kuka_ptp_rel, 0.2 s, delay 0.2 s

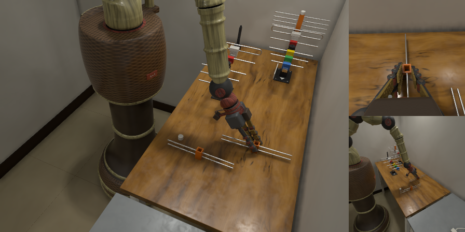R joints -2 40 51 72 -34 -21 15, 708 84 35, 54 22 -81, 39 -92 1, 23. Torso joints 371. Base. Camera 1010 -637 851, -53 51 -68, 69 72 0

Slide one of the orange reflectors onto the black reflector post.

PTP_REL {A1 -0.30, A2 -5.44, A3 -1.24, A4 4.73, A5 -0.30, A6 1.60, A7 2.89}
GRIP(13.5)
